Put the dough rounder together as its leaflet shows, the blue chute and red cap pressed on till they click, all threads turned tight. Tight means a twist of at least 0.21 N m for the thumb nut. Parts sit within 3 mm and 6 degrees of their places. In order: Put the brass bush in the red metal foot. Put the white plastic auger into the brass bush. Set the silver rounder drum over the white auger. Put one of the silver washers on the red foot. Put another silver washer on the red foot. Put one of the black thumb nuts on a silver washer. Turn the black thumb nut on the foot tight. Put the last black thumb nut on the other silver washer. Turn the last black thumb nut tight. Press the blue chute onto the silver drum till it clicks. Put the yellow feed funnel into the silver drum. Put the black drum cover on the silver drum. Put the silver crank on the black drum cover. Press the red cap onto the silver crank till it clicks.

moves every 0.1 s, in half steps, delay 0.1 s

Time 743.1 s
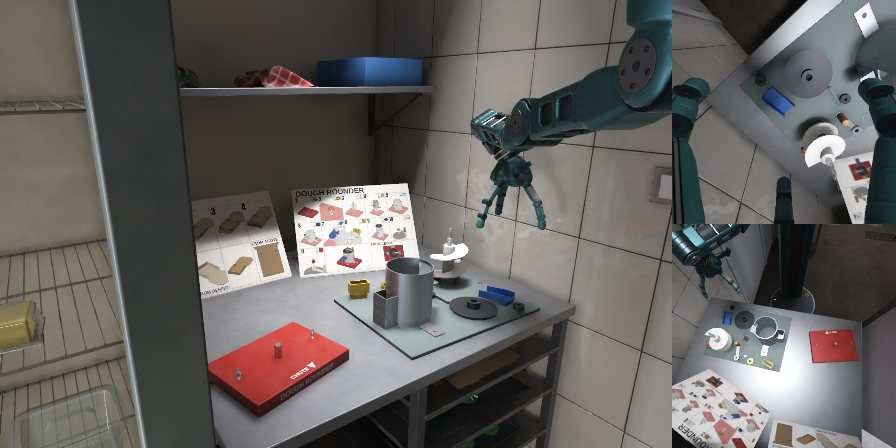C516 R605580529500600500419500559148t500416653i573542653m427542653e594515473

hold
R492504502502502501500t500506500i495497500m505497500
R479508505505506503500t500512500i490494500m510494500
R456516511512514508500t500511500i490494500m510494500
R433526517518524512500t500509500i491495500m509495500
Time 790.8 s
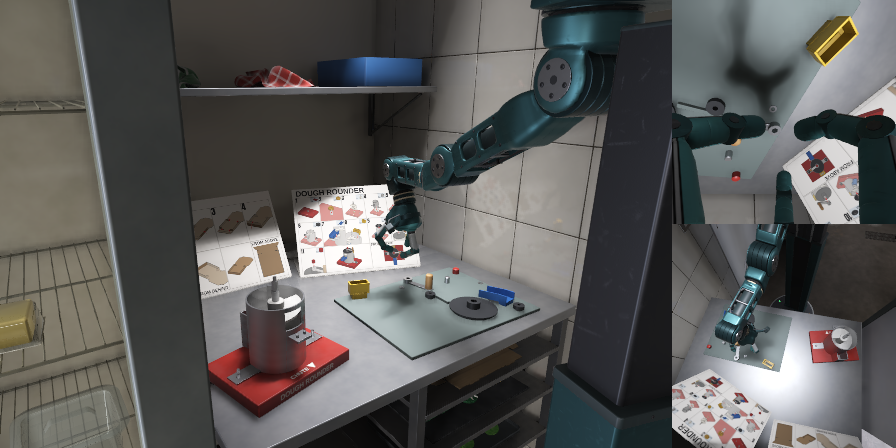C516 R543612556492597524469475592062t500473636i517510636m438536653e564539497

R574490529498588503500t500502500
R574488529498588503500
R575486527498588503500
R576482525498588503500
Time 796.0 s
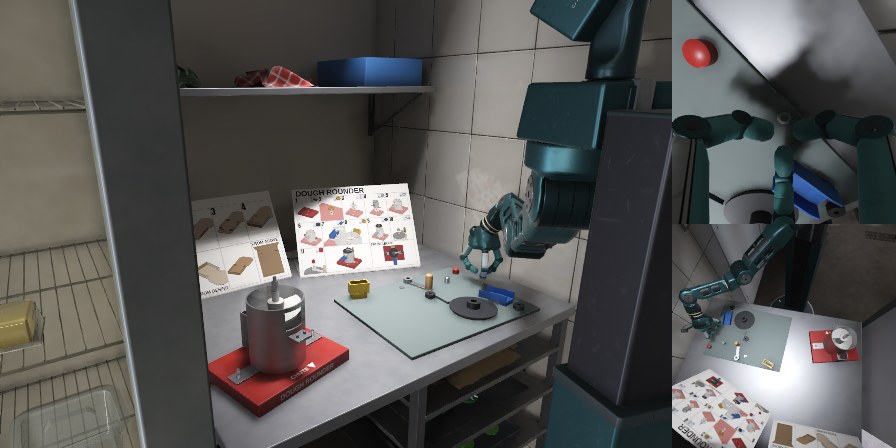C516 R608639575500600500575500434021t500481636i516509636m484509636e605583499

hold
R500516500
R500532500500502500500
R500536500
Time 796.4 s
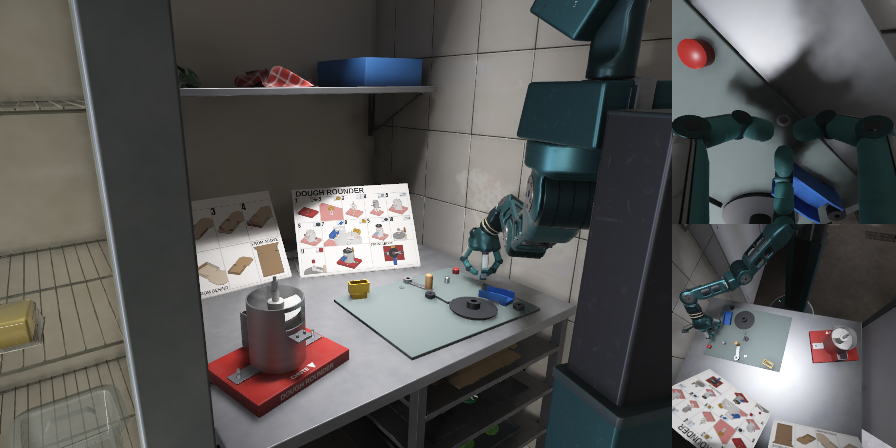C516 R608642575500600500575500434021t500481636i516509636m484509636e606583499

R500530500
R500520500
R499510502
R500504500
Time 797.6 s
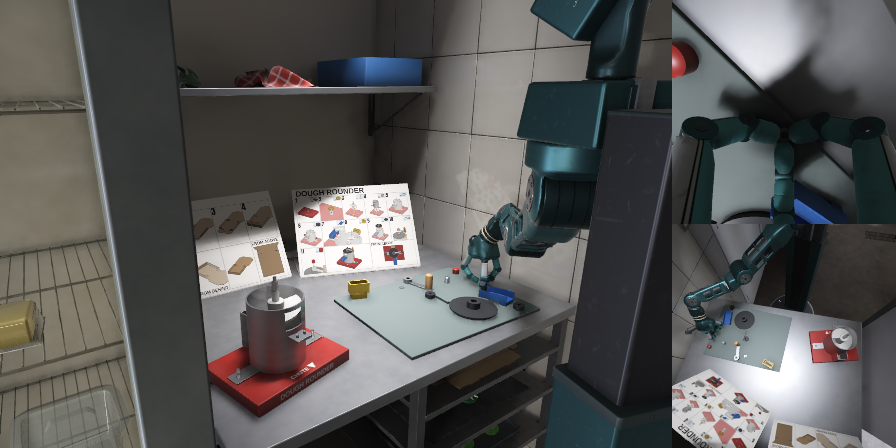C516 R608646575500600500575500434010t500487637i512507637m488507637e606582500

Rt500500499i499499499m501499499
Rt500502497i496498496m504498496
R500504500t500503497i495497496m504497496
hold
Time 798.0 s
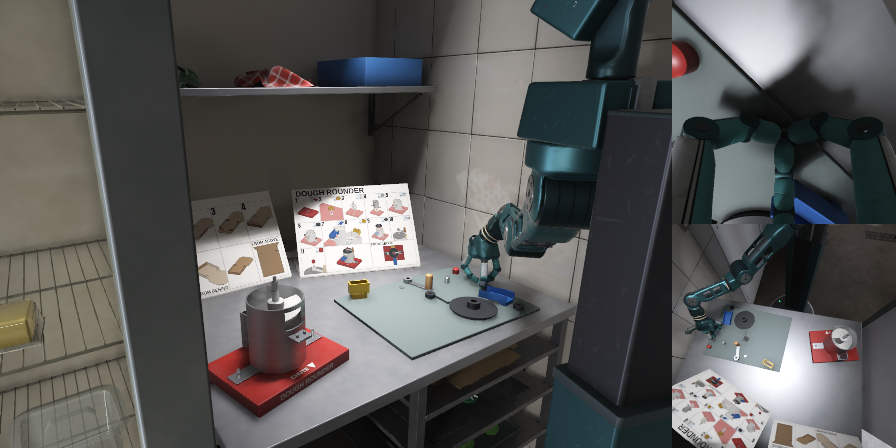C516 R608646575500600500575500434010t500487636i512507637m488507636e606582500

Rt500503498
hold
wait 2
R498476499
R495450497500498500500
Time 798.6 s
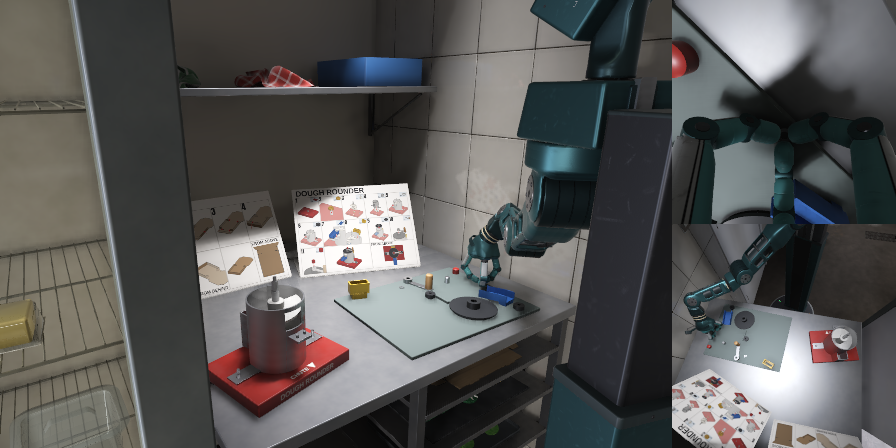C516 R608645575500600500575500434010t500487636i512507637m488507636e605583499

R481436489500496500500
R466436475499494502500
R447444463497492501500
R432458454497490501500
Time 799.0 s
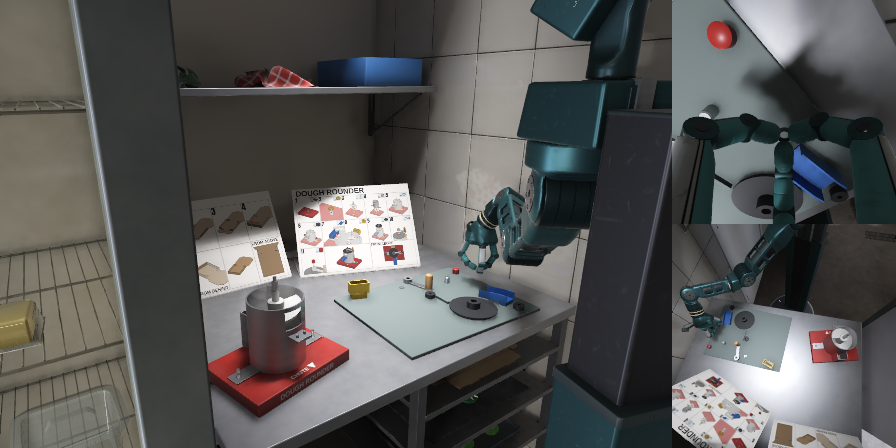C516 R601631570499600500578500437010t500487636i512507637m488507636e602589496

R418470443497488501500
R406478436496484502500
R399486431496484502500
R394490428496484502500
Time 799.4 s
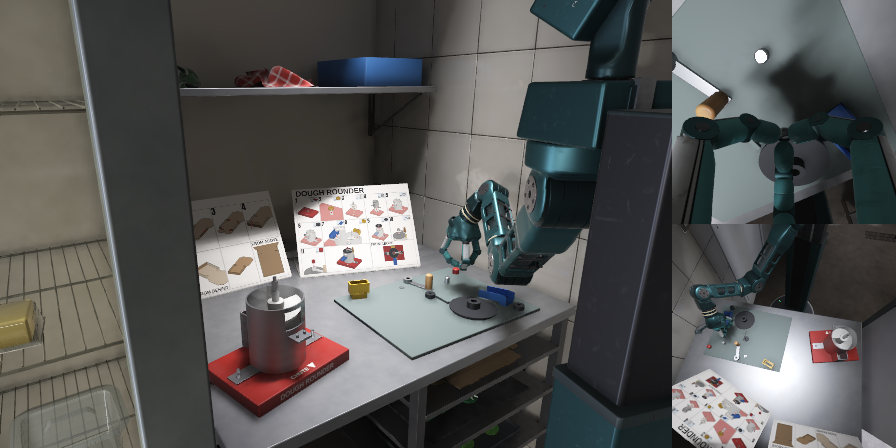C516 R582626557499600498584500445010t500487636i512507637m488507636e593599490

R390492426498482503500
R390494426497482505500
R393496426495482504500
R393494426496482502500
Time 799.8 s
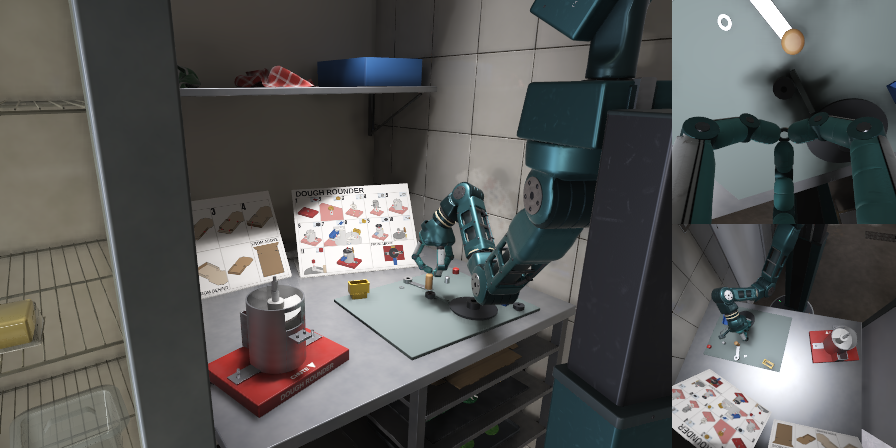C516 R559625541497600497590501457010t500487636i512507637m488507636e582606482

R392494427498484503500
R392494427497484505500
R395494427497484505500
R395494427498482503500
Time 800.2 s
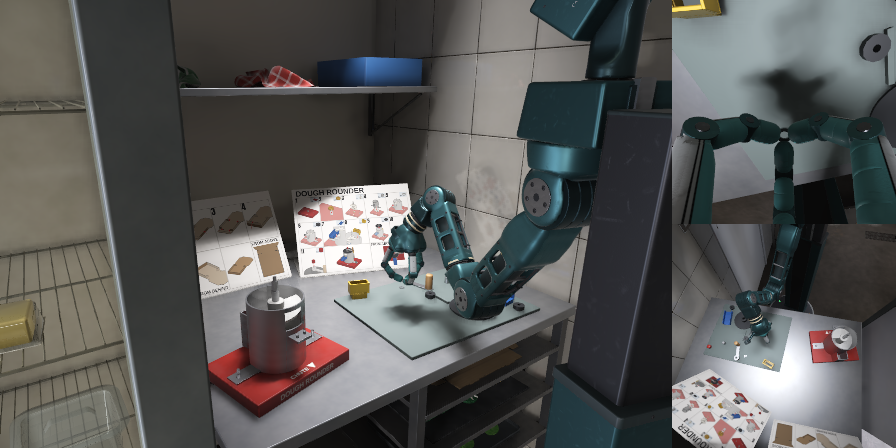C516 R536623525495600495595503468010t500487636i512507637m488507636e571609475

R393494426498482503500
R392494427498484503500
R394494428497484505500
R393494426497482505500
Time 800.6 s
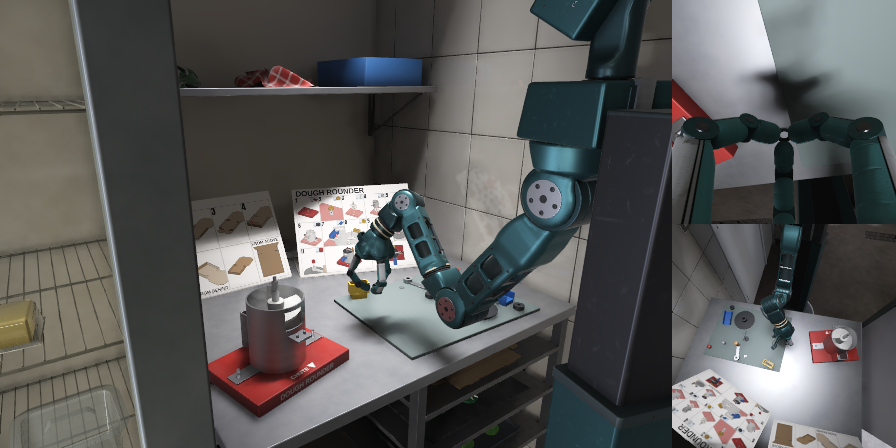C516 R512622509494600493598504481010t500487636i512507637m488507636e560610469

R393496426498484503500
R395500427498484503500
R399510431498484503500
R409522438500484504500
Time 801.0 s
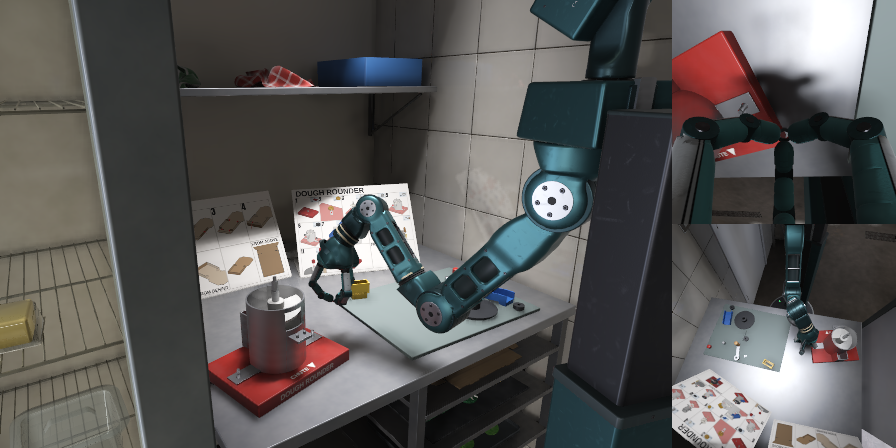C516 R490622493494599491600506493010t500487636i512507637m488507636e549608463

R441534459500490504500
R474540482
R494528494
hold
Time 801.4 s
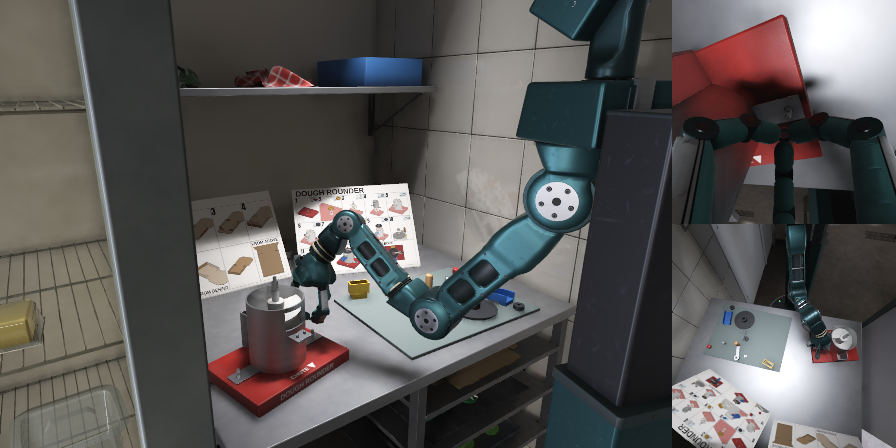C516 R481629487493599490600507497010t500487636i512507637m488507636e547609458

hold
hold
R502512501t500502498i495497495
R503522499
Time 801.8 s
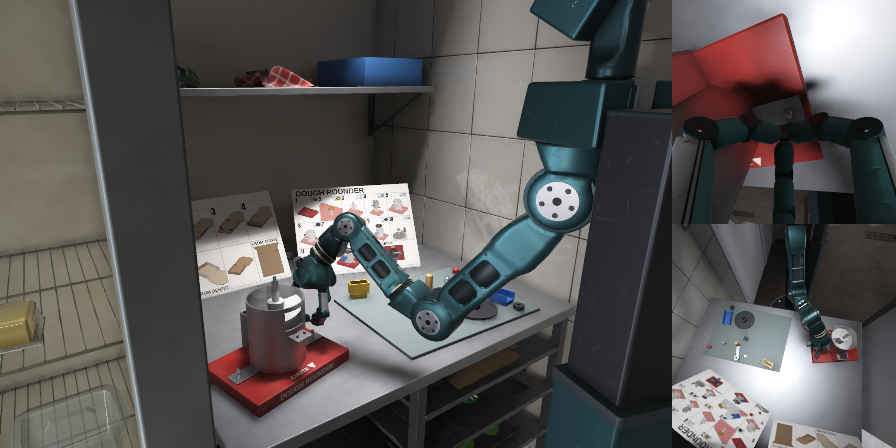C516 R481630487492599490600508497010t500487636i512507637m488507636e548609458

R503526499
R500520500
R500514500
R500508500
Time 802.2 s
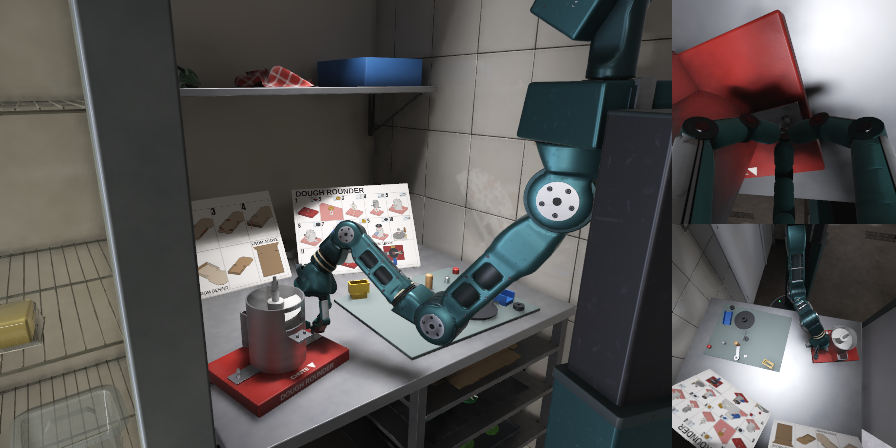C516 R482635487492599490600508497010t500487636i512507636m488507636e549611457

R500504500
R501502498
R499502497
hold
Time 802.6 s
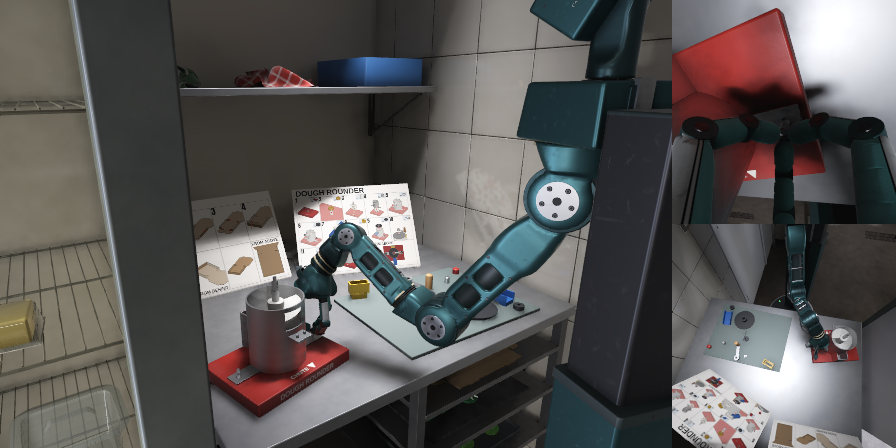C516 R482635487492599490600508497010t500487636i512507636m488507636e550611456

R497502501t500502499i496497498m503498497
Ri496497498m504497497
R499502502t500503499i496497498m504497497
R503502502m504497497
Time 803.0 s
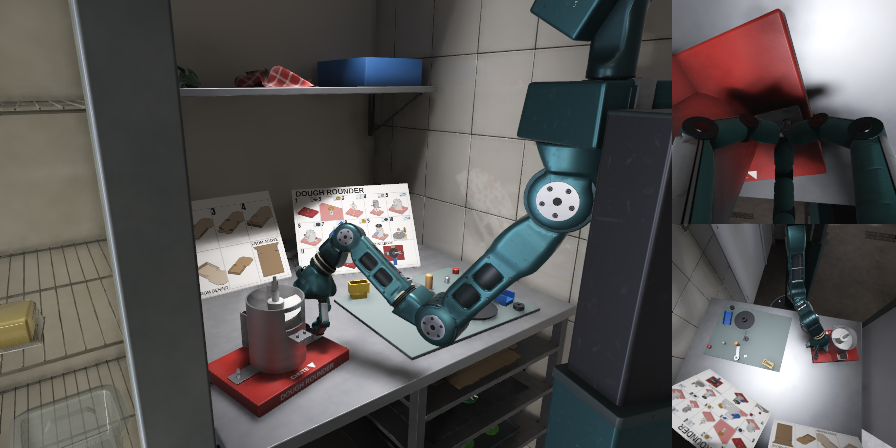C516 R481636487492599490600508497010t500486636i511506635m488507636e549611457

R502504501m504497497
R501506498
R499512497
R499516497i498498500m504497497
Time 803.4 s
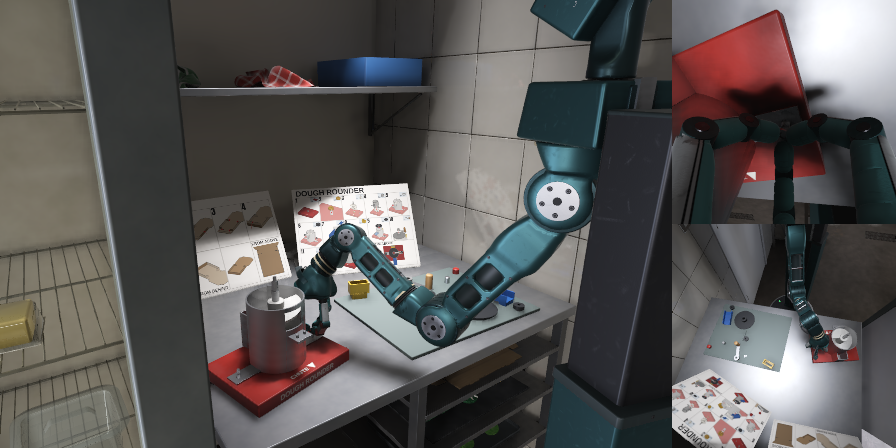C516 R481636487492599490600508497008t500486637i510506634m490506635e550611456

R499518497t500504497i499499501
R499522497i499499502m502498499
R499522497t500503498i499498502
Ri498498499
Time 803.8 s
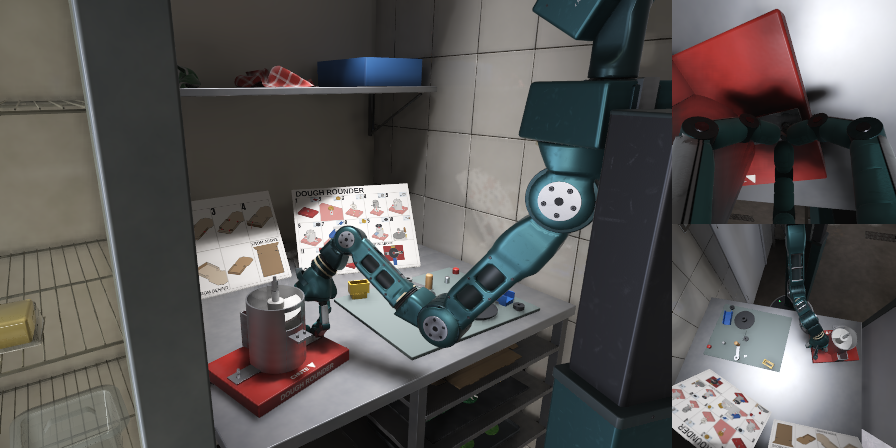C516 R481638486492599490600508497008t500488635i511506636m490506635e550612456

Ri497497497
hold
R502506501
R502496501
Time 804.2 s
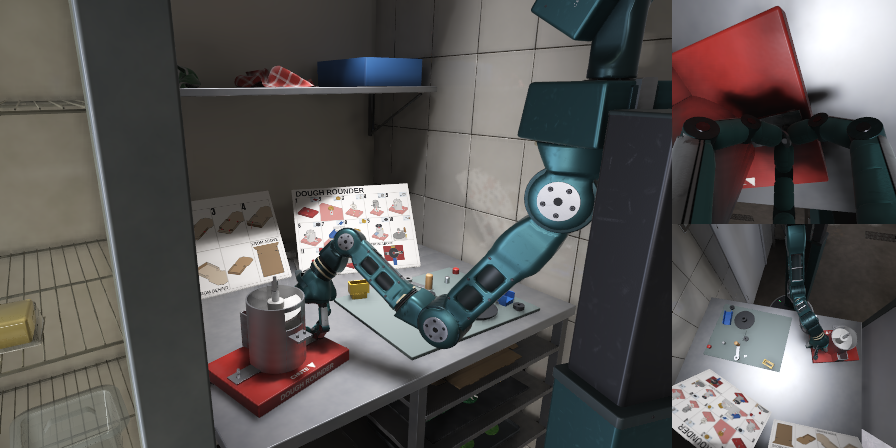C516 R481638486491599491600508497008t500489634i511506636m489506635e550612456

R502482501i497497498m503498498
R502470501t500500501i497497498
R502462501500498500500i499498499m501499500
R500466500t500501499i498499499m501500500
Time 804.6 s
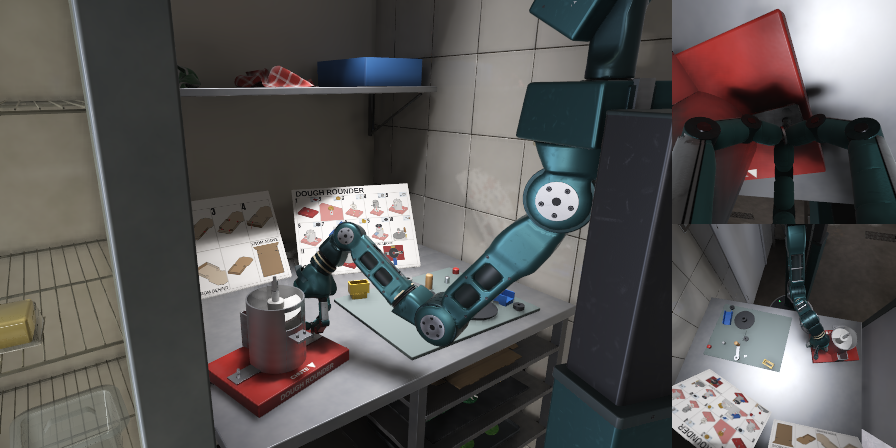C516 R482633487492599490600508498004t500488636i508505635m492505634e549610457

R500474500t500502499
Rt500504501i498499502m502499502
R500496500i498499502
Rt500499501i500500501m503498501
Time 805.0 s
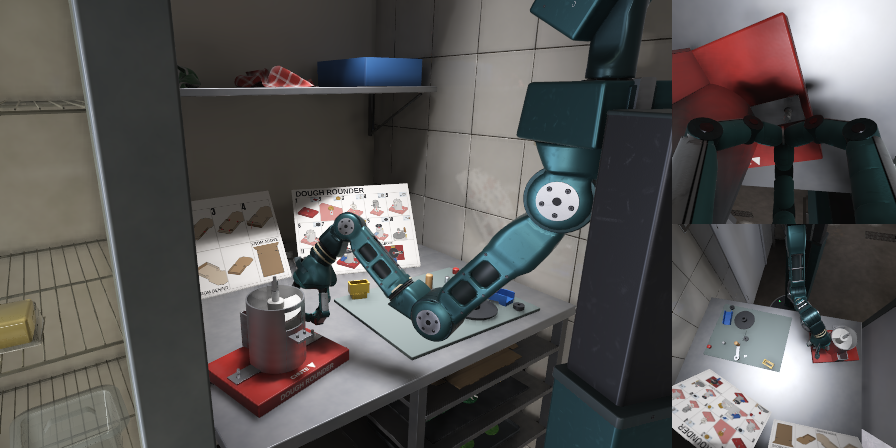C516 R482629487492599490600508498001t500491637i508504637m492504636e548609458

Rt500500499i499499499m501499499
R500502500t500503497i496498496m503498496
R500512500t500503498i497498497m502499497
R501524498t500502499i497498498m502499498
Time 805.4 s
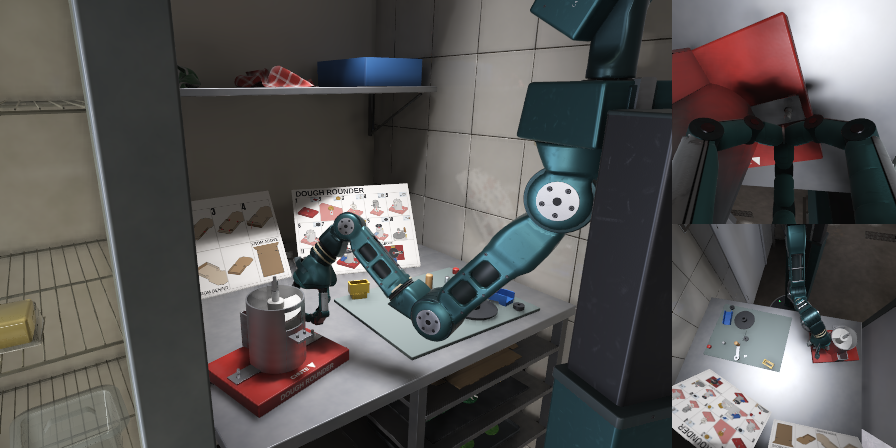C516 R481630487492599490600508498001t500491636i508504636m493504636e548609458

R501526498
R500520500
R499514502
R502510501t500502499
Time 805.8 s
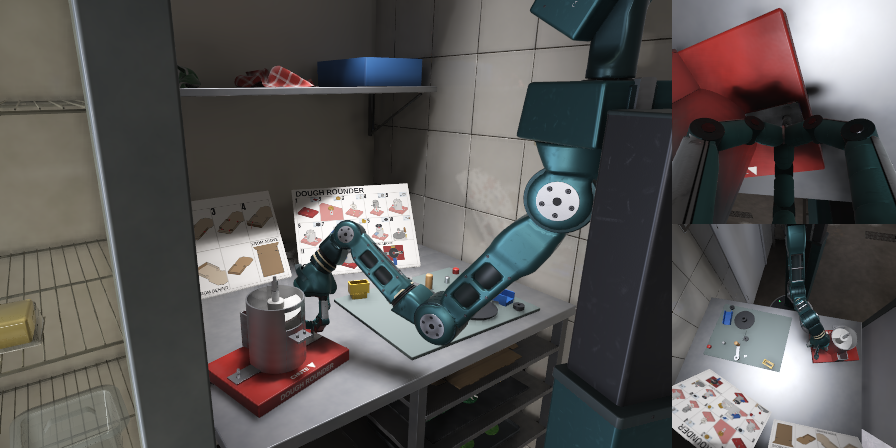C516 R481635487492599490600507498000t500491636i507504636m493504635e549611457

Rm502499499
R501502498
R498502496i497498498
R497502498
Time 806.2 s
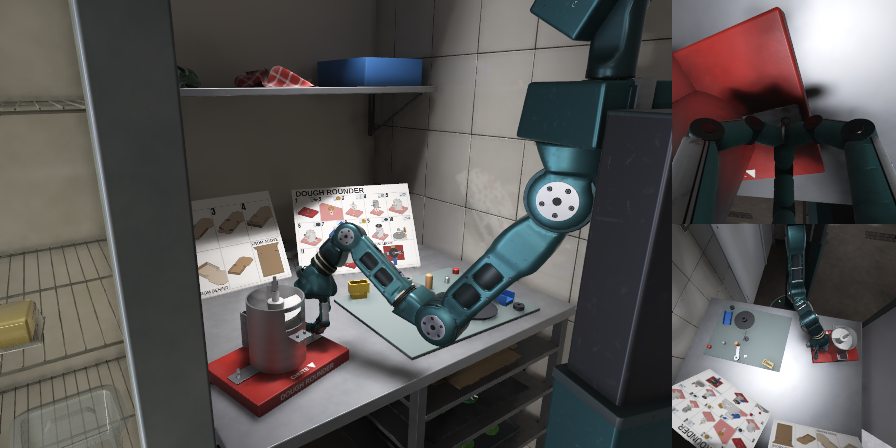C516 R482635486492599490600508498000t500491636i507504636m494504635e550611456

R497502501
R498502503t500502499
R500504504
R502504501i497498498
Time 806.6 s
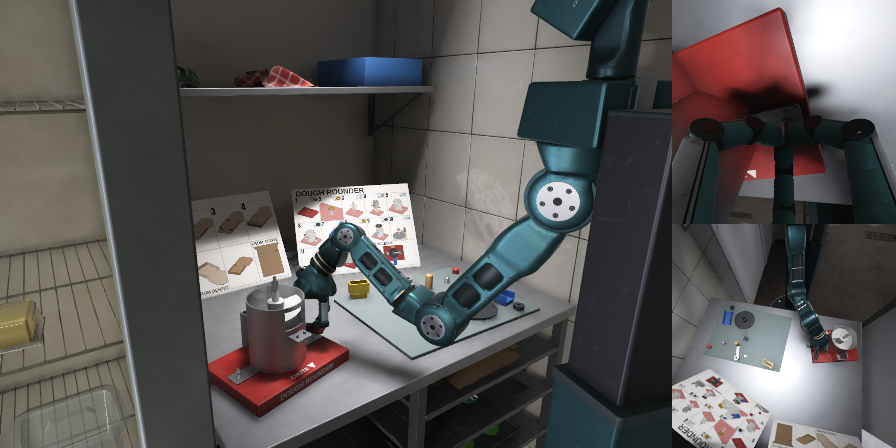C516 R481635487492599490600508498000t500492636i507504636m494504635e549611457

R503506499
R501508498
R501512498
R501518498
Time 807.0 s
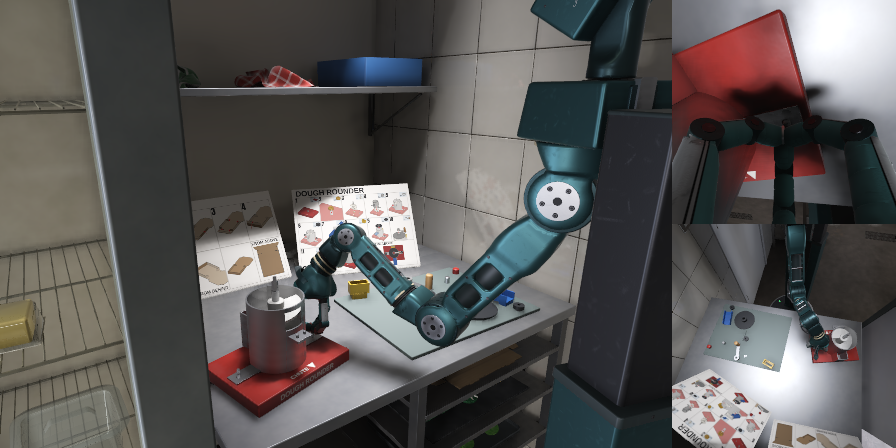C516 R481636487492599490600508498000t500491635i507504635m494504635e550611457

R501524498
R501528498i497498499m503499499
hold
hold
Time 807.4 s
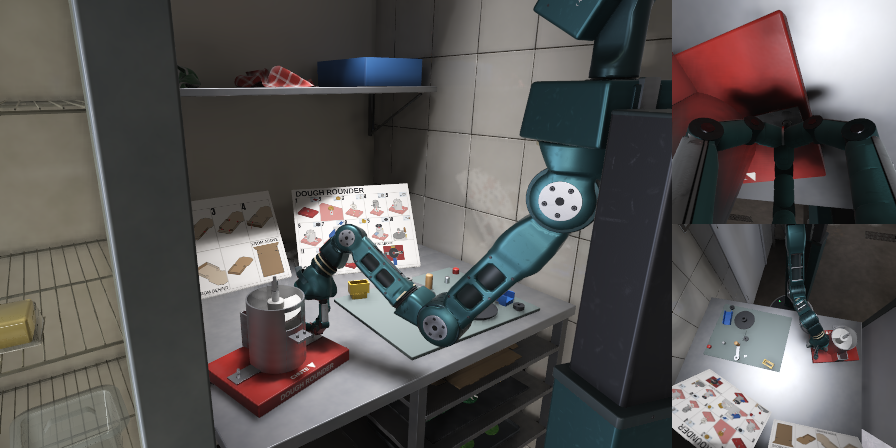C516 R481636487491599491600509498000t500491634i507504634m494504634e550611456

hold
hold
R501514498
R501500498496500495500
R501486498
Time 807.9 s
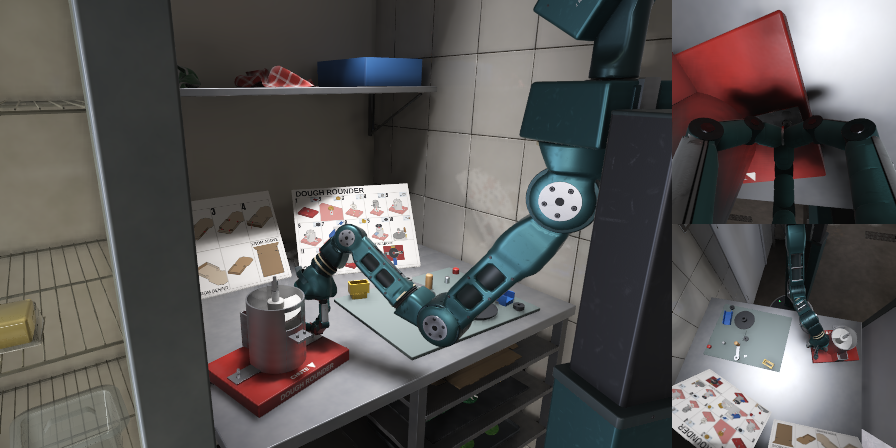C516 R481636487492599491600508498000t500491635i507504635m494503634e549611457

R501474498
R501468498501500503500
R501472498
R500484500t500503498i496498497
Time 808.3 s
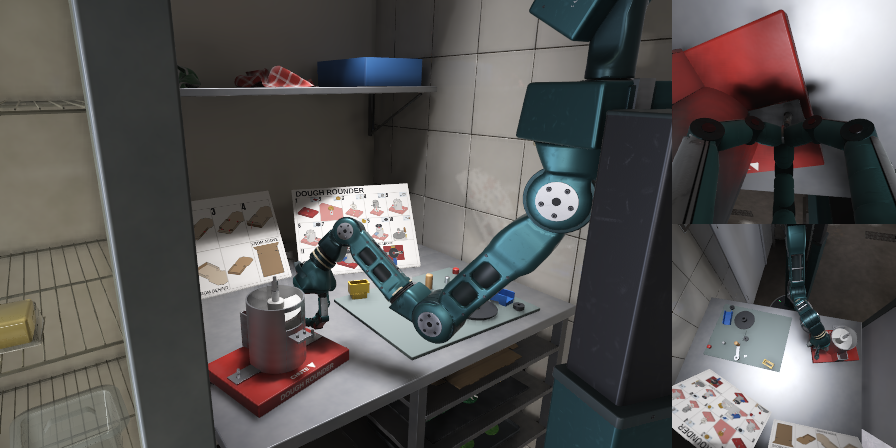C516 R481631486492599490600508498000t500491636i507504636m494503635e548610458

hold
R500500500
hold
R502502501
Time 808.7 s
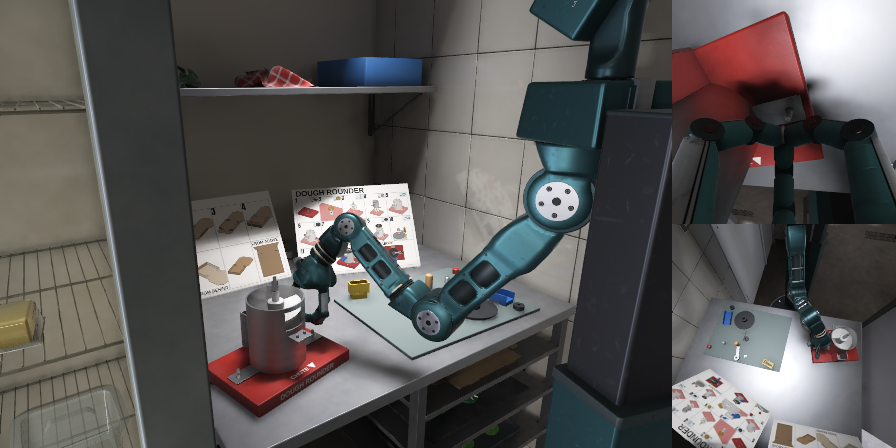C516 R481629486492599490600508498000t500491636i507504636m494503635e548609458

R502512501
R500522500
R500524500
R500520500
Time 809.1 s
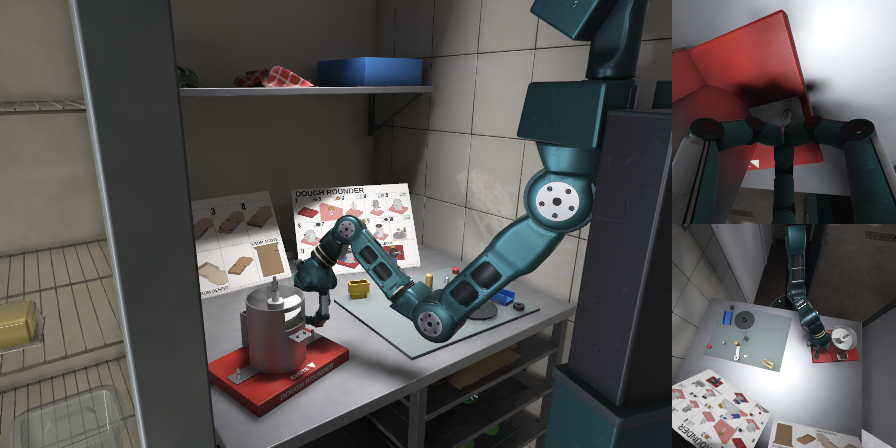C516 R482632486492599490600508498000t500491636i507504636m494503635e549610457

R500512500
hold
hold
R500502500
R500504500
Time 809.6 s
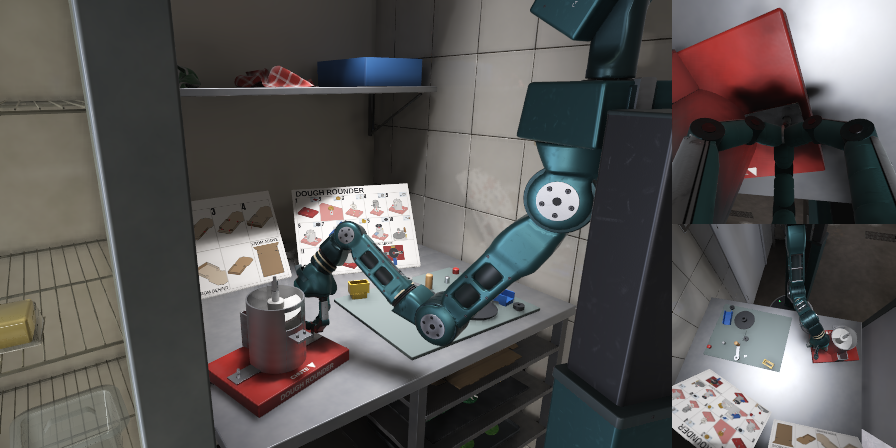C516 R481635487492599490600508498000t500491636i507504636m494503635e549611457

R500506500
R500508500
R500508500
R501510498
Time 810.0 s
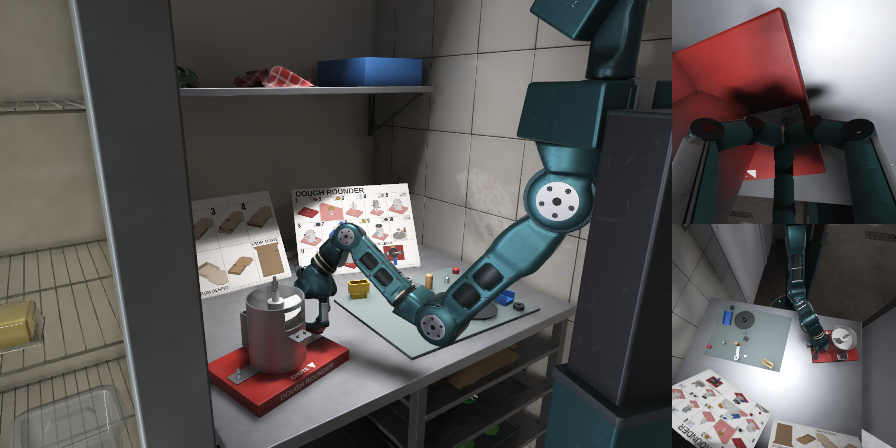C516 R481636487492599490600508498000t500492635i507504635m494503635e550611457

hold
R500508500
R501506498
R501504498
R498504499
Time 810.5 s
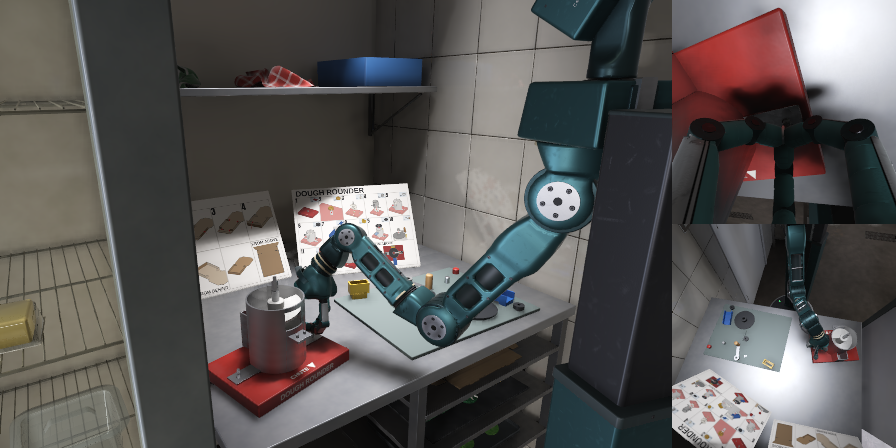C516 R481636487491599490600509498000t500492635i507504635m494503635e550611456

R500502500
R502500501
R502502501
R501500498
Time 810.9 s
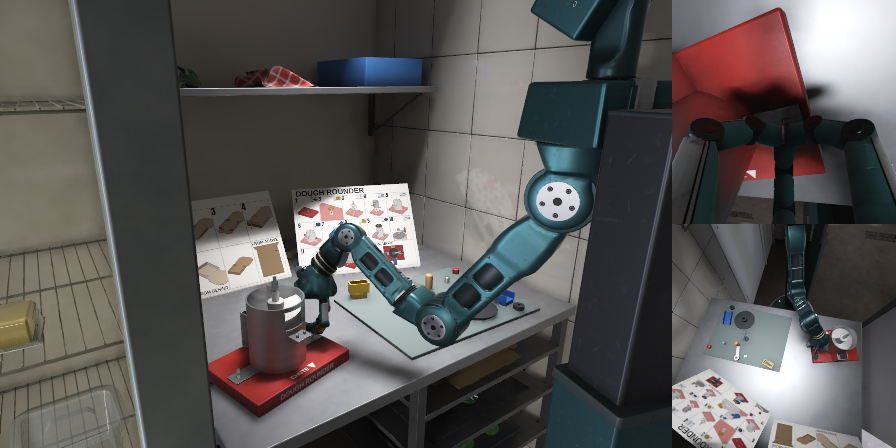C516 R482636487492599490600508498000t500492635i507504635m494503635e550611457

R502500497
R501502498
R500506500
hold
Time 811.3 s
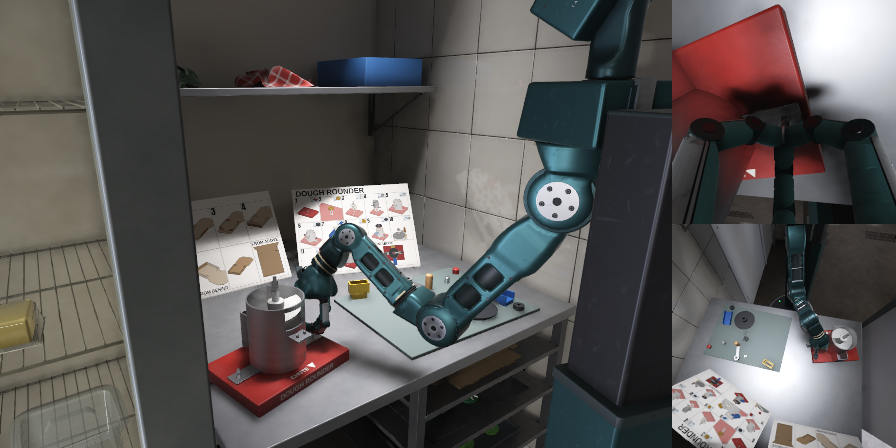C516 R482636486492599490600508498000t500492635i507504635m494503635e550611456

R499508502
hold
R497504501
R496504500
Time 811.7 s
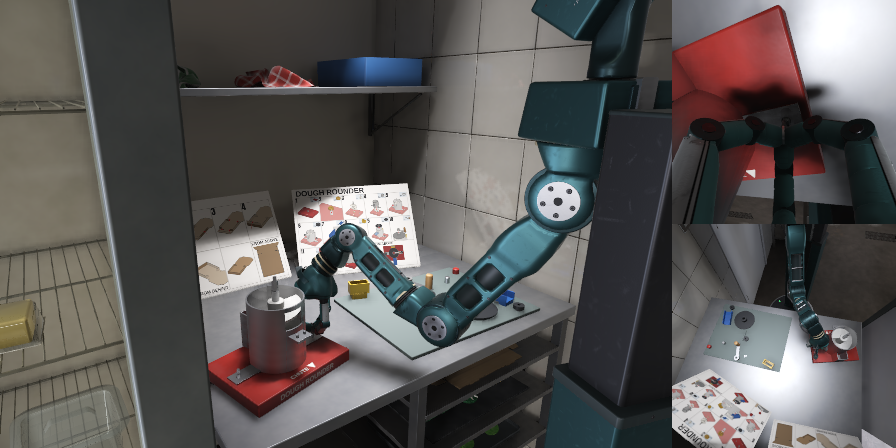C516 R482636486492599490600508498000t500492635i507504635m494503635e550611456

hold
R495500501
R495502501
R496502500
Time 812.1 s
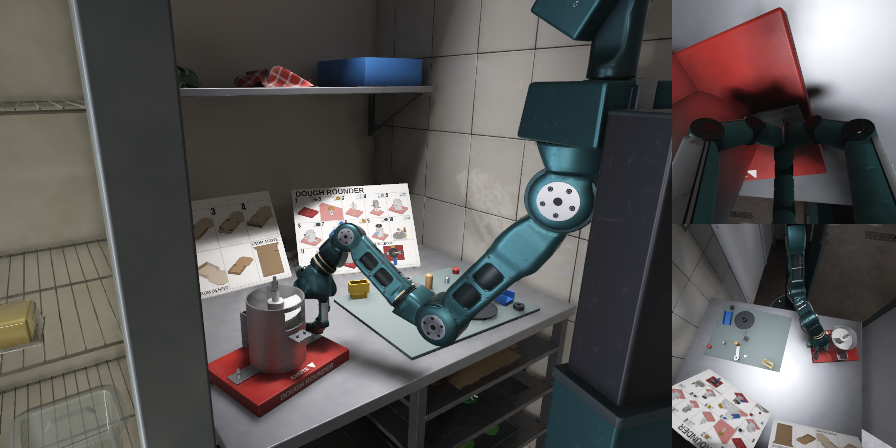C516 R481635487492599490600508498000t500492635i507504635m494503635e549611457

R500500500
hold
R500504500
R500506500i495498497m502499499
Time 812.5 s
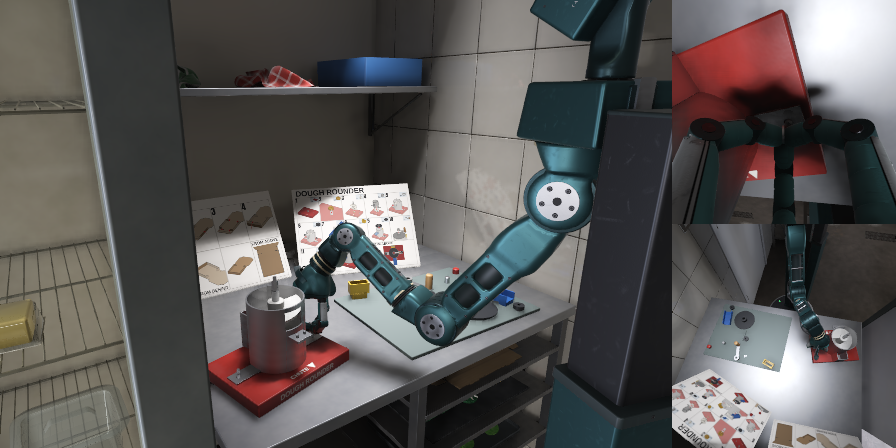C516 R481635487492599490600508498000t500492635i507504635m494503635e549611457

hold
R502508501
R502506501
R502504501
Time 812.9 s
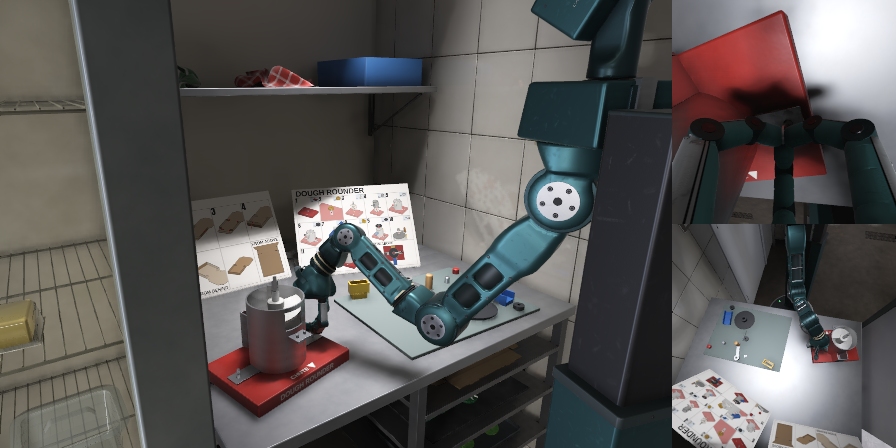C516 R481636487491599490600508498000t500492635i507504635m494503635e549611457

R503504502
R503502502
R504500500
R505502499
R503504499
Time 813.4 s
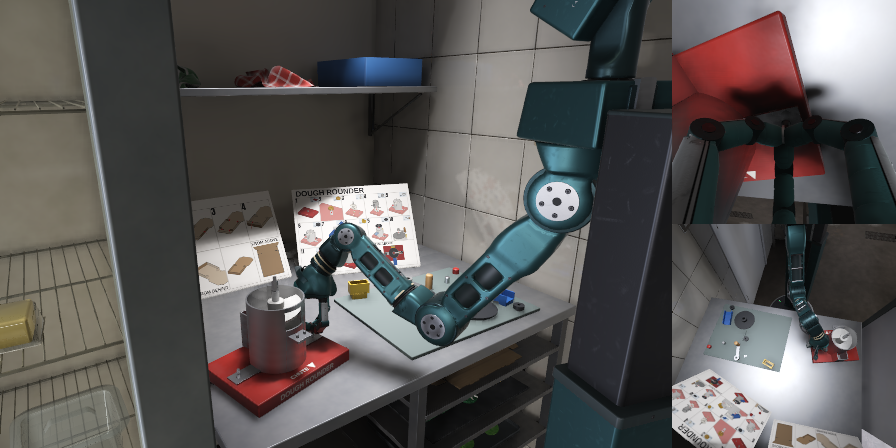C516 R482636487492599490600508498000t500492635i507504635m494503635e550611457

R502506501
R500506500
hold
hold
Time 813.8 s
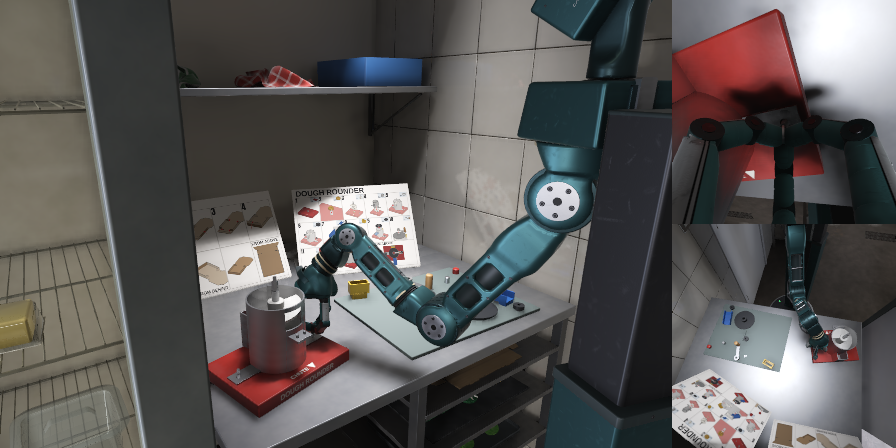C516 R482636487491599490600508498000t500492635i507504635m494503635e550611457

R501504498
hold
R502502497
R503500495
hold
R498500496
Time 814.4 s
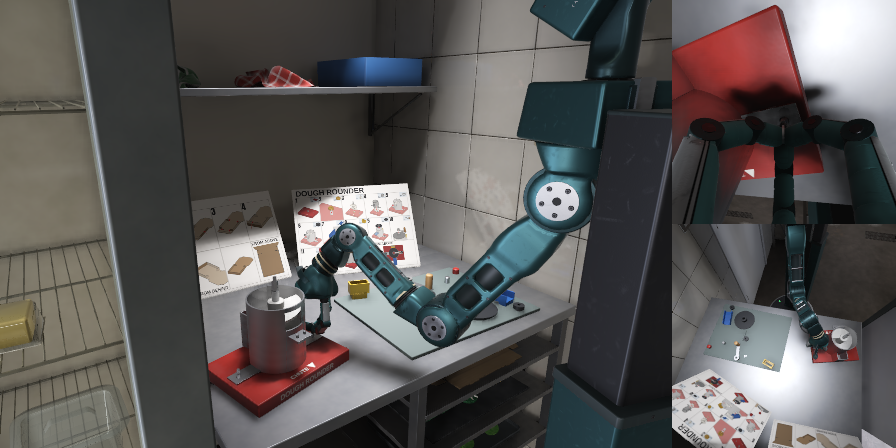C516 R482636486492599490600508498000t500492635i507504635m494503635e550611456

hold
R497502498
R498504499
R500506500
R500508500
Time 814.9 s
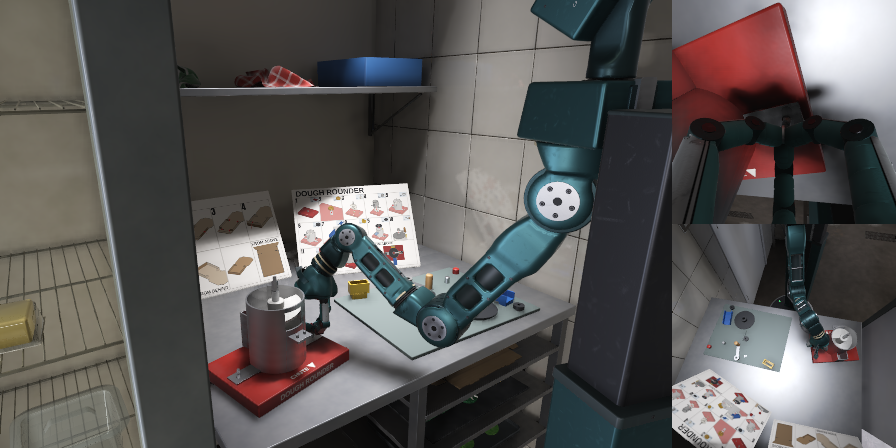C516 R482636486491599490600508498000t500492635i507504635m494503635e550611456

R499508502
R499506502
R500504500
R497504501
R496502500
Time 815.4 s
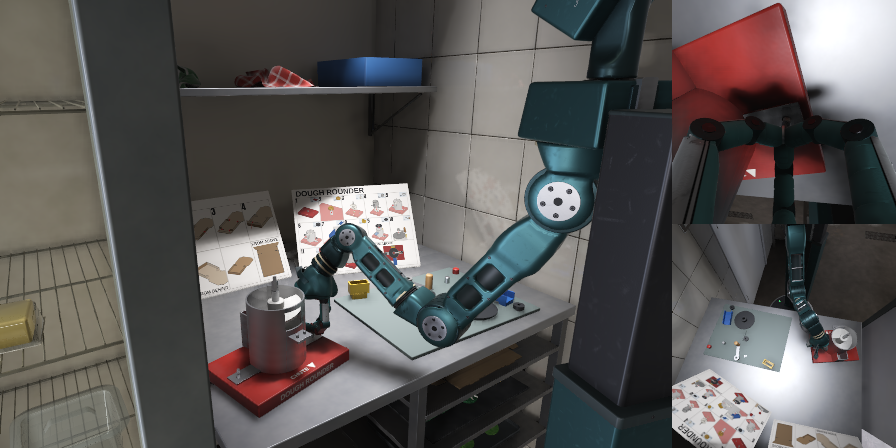C516 R482636486492599490600508498000t500492635i507504635m494503635e550611456

R496500500
R496502500
R496502500
R495500501
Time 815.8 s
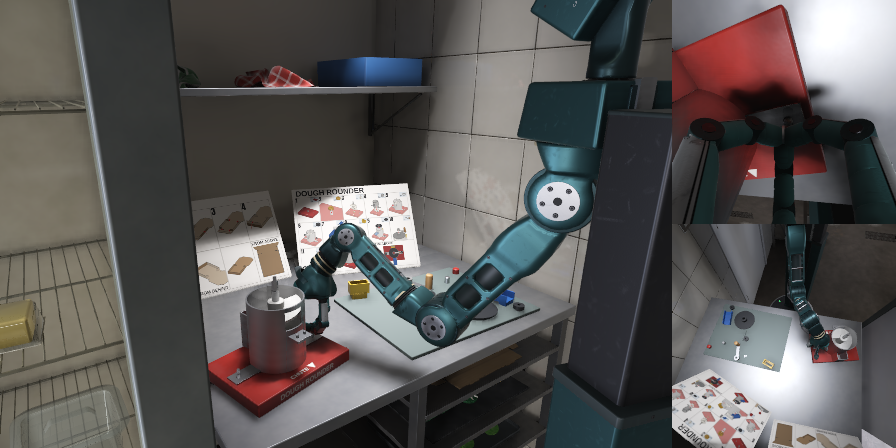C516 R481635486492599490600508498000t500492635i507504635m494503635e550611456

R497502501
R500506500
hold
R503506499
